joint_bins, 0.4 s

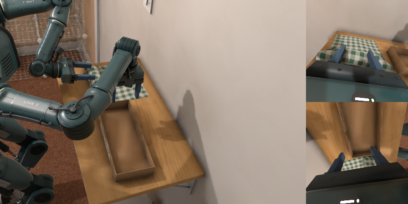R joints 92 41 -79 91 -88 102 -41, 500 -208 118, 0 0 -100, -100 -1 0, 78. L joints 100 3 -128 130 -164 113 134, 423 28 69, 98 -1 -21, -1 -100 -4, 66. Torso joints 353. Base. Camera 219 -1007 879, 33 66 -67, 93 -35 11

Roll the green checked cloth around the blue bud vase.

128 128 128 128 128 128 128 181 135 129 125 124 132 117 131 153 127 128 128 128
